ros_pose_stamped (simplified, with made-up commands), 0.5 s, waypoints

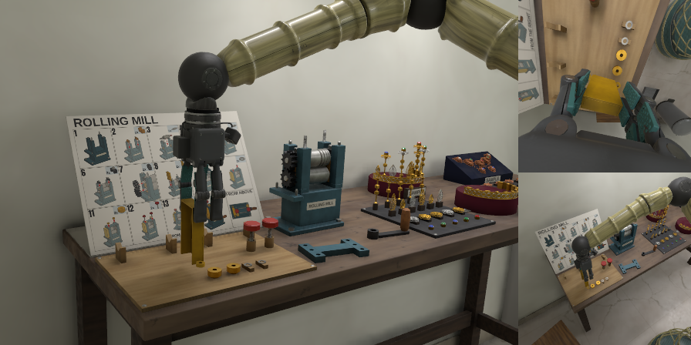R 820 -75 127, 1 1 -100, -78 62 0, 58. Base. Camera 369 740 400, 37 -90 -22, -92 -39 4
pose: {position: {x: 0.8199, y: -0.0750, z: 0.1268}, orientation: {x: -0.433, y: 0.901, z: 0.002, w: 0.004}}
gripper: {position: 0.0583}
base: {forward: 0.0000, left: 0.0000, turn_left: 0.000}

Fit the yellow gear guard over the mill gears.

pose: {position: {x: 0.8224, y: -0.1501, z: 0.1552}, orientation: {x: -0.021, y: 1.000, z: 0.001, w: 0.004}}
gripper: {position: 0.0485}
base: {forward: 0.0000, left: 0.0000, turn_left: 0.001}
